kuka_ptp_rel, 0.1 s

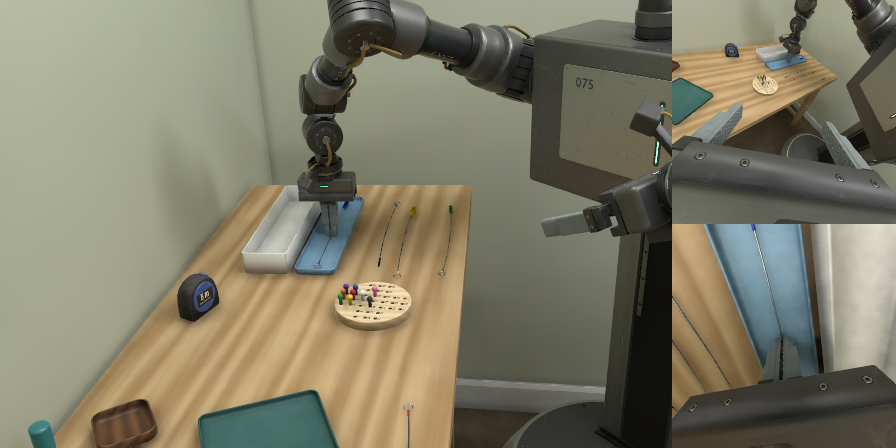R joints 117 0 128 121 45 6 -68, 402 -457 17, 0 0 -100, 70 -72 0, 2. L joints 87 61 -58 113 -57 44 -101, 456 200 290, -6 -88 -47, -100 5 4, 110. Torso joints 624. Camera 1101 671 650, -48 -77 -42, -82 56 -8

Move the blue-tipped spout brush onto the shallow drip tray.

R: GRIP(15.8)
